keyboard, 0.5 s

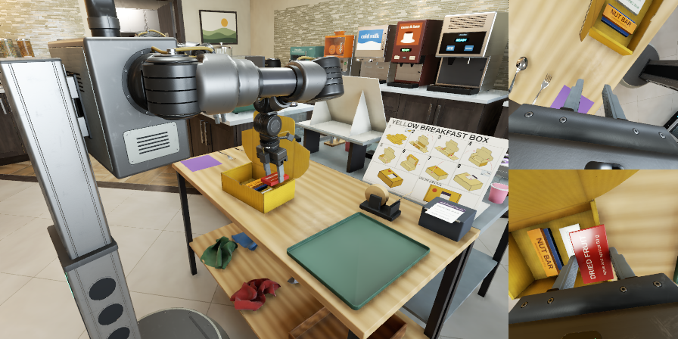R 68 447 937, 13 98 11, 67 0 -74, 55. L -156 306 1232, 17 97 -17, -54 -5 -84, 34. Base. Camera 1349, -1 41 91, 100 2 0

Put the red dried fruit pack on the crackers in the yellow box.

R> a28 f2 w35 q1 x4
